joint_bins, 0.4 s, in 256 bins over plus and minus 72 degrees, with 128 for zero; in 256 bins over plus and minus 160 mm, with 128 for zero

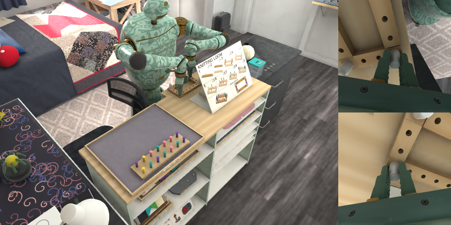R joints 122 23 -115 117 121 -79 76, 420 -71 40, 0 0 -100, -58 82 0, 17. L joints 89 34 -82 139 125 -122 -151, 329 108 41, 0 0 -100, -89 45 0, 17. Torso joints 235. Base. Camera 1347 -1003 1050, -55 50 -67, 68 73 -2

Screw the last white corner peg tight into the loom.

126 129 130 128 128 125 117 73 130 128 126 128 127 131 139 73 128 128 128 128
